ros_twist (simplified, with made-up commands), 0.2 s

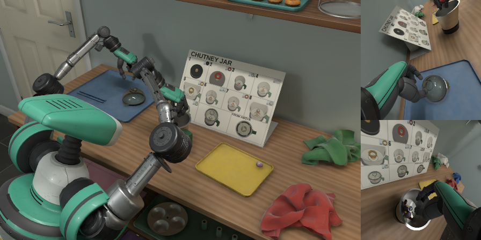R 584 -7 150, 0 0 -100, 76 -64 0, 17, tips 15 29 125, 23 60 126, 6 64 126, -10 41 59, -22 41 53. L 629 368 131, -2 0 -100, -59 80 1, 16, tips 15 -25 124, 15 -68 125, 6 -44 74, -10 -40 66, -21 -39 60. Base. Camera -91 -828 878, 53 62 -58, 76 -65 0

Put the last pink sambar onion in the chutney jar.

right_twist: {linear: {x: -0.003, y: -0.007, z: -0.106}, angular: {x: 0.00, y: 0.00, z: 0.00}}
right_gripper: {position: 0.002}
right_thumb: {thumb_x: -0.004, thumb_y: -0.017, thumb_z: 0.007}
right_index: {index_x: 0.003, index_y: 0.010, index_z: 0.004}
right_middle: {middle_x: 0.000, middle_y: 0.007, middle_z: 0.003}
right_ring: {ring_x: 0.000, ring_y: 0.000, ring_z: 0.000}
right_little: {little_x: 0.000, little_y: 0.000, little_z: 0.000}
left_twist: {linear: {x: 0.000, y: 0.000, z: 0.000}, angular: {x: 0.00, y: 0.00, z: 0.00}}
left_gripper: {position: 0.016}
left_thumb: {thumb_x: 0.000, thumb_y: 0.000, thumb_z: 0.000}
left_index: {index_x: 0.000, index_y: 0.000, index_z: 0.000}
left_middle: {middle_x: 0.000, middle_y: 0.000, middle_z: 0.000}
left_ring: {ring_x: 0.000, ring_y: 0.000, ring_z: 0.000}
left_little: {little_x: 0.000, little_y: 0.000, little_z: 0.000}
cmd_vel: {linear: {x: 0.000, y: 0.000}, angular: {z: 0.00}}
